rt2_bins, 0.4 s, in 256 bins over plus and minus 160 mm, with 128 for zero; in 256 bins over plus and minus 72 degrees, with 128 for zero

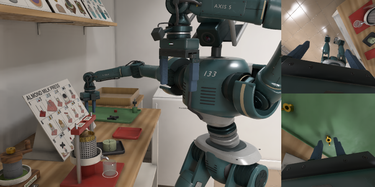R 271 -746 40, 2 0 -100, -99 -12 -2, 34. L 375 182 362, 0 0 -100, 0 -100 0, 110. Base. Camera 843 736 491, -52 -83 -21, -85 53 0

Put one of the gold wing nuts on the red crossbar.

0 127 129 123 128 128 129 177 128 128 128 128 128 128 0 128 128 128
